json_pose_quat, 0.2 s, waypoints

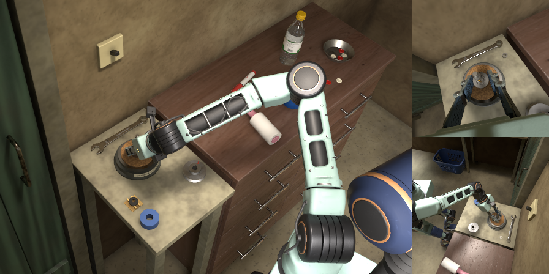R 607 -101 950, 53 -25 -81, -43 -90 0, 40. Camera 82 629 2141, 25 -58 -78, -86 -51 10
{"arm": {"position": [0.607, -0.101, 0.950], "rotation": [0.068, 0.928, -0.211, 0.299], "gripper": 0.040}}

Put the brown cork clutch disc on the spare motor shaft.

{"arm": {"position": [0.607, -0.101, 0.949], "gripper": 0.060}}
